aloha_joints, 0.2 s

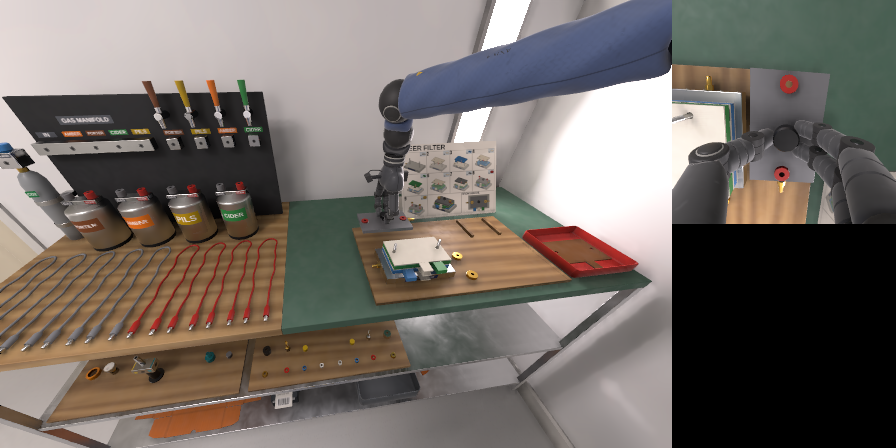R joints 120 7 -117 89 -68 31 143, 793 92 116, 0 1 -100, 89 46 0, 22, tips 0 -23 176, 15 22 178, -15 21 178. Torso joints 589. Base. Camera 140 28 540, 76 28 -59, 35 -94 0
[2.102, 0.124, -2.040, 1.550, -1.180, 0.532, 2.496, 0.15, 0.000, -0.023, 0.176, 0.015, 0.022, 0.178, -0.015, 0.021, 0.178, 0.589, 0.000, 0.000, 0.000]

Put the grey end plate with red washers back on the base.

[2.160, 0.154, -2.024, 1.580, -1.213, 0.580, 2.485, 0.05, 0.000, 0.000, 0.166, 0.015, 0.002, 0.170, -0.015, 0.004, 0.171, 0.588, 0.000, 0.000, 0.000]
